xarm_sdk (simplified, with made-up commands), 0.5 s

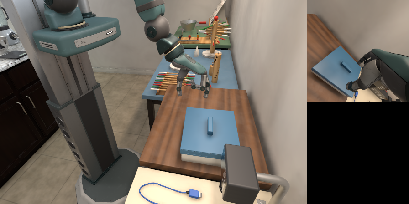R 550 64 202, 7 -14 -99, 95 31 2, 47, tips 15 4 124, 15 89 126, 6 43 74. Base. Camera 746 -420 538, -49 65 -58, 83 56 -7
arm.set_servo_cartesian([550.1, 63.9, 202.5, 178.9, 9.1, 108.0])
arm.set_gripper_position(419)
arm.move_thumb(15.0, 3.9, 124.3)
arm.move_index(15.3, 89.2, 125.8)
arm.move_middle(6.0, 43.3, 74.0)
base.move(0.0, 0.0, 0.0)

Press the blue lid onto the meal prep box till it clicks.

finish()
